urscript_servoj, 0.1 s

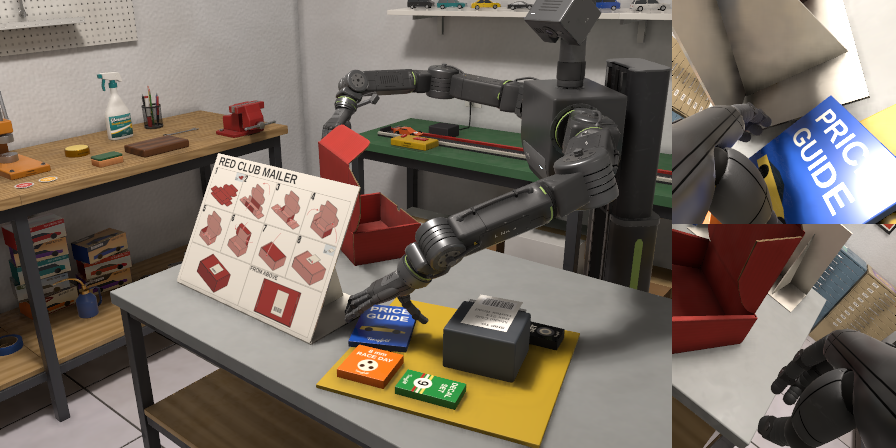R joints 98 48 -94 75 121 -60 -29, 608 -207 162, -7 14 -99, 62 78 7, 19, tips 13 23 105, 18 55 105, 3 55 105, -10 56 102, -23 58 92. L joints 98 74 -117 64 129 -45 -41, 539 534 27, -1 -9 -100, -97 26 -1, 81, tips 13 29 92, 18 -107 92, 4 -108 93, -10 -108 90, -25 -103 73. Torso joints 656. Base. Camera 613 1641 645, 1 -93 -36, -100 0 -4
servoj([1.7184, 0.8422, -1.6378, 1.3064, 2.1079, -1.0525, -0.5069]) # right
rq_move(194) # right
set_thumb([0.013, 0.023, 0.105]) # right
set_index([0.018, 0.055, 0.105]) # right
set_middle([0.003, 0.055, 0.105]) # right
set_ring([-0.010, 0.056, 0.102]) # right
set_little([-0.023, 0.058, 0.092]) # right
servoj([1.7160, 1.2984, -2.0433, 1.1234, 2.2594, -0.7768, -0.7106]) # left
rq_move(0) # left
set_thumb([0.013, 0.029, 0.092]) # left
set_index([0.018, -0.107, 0.092]) # left
set_middle([0.004, -0.108, 0.093]) # left
set_ring([-0.010, -0.108, 0.090]) # left
set_little([-0.025, -0.103, 0.073]) # left
set_torso([0.656])
set_base([0.000, 0.000, 0.0000])

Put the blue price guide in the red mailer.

set_thumb([0.013, 0.024, 0.104]) # right
set_index([0.018, 0.056, 0.105]) # right
set_little([-0.023, 0.059, 0.091]) # right
servoj([1.6798, 1.2909, -2.0366, 1.1143, 2.2832, -0.7534, -0.7346]) # left
set_index([0.018, -0.107, 0.093]) # left
set_middle([0.004, -0.107, 0.094]) # left
set_little([-0.025, -0.103, 0.072]) # left
set_base([0.000, 0.000, 0.0003])
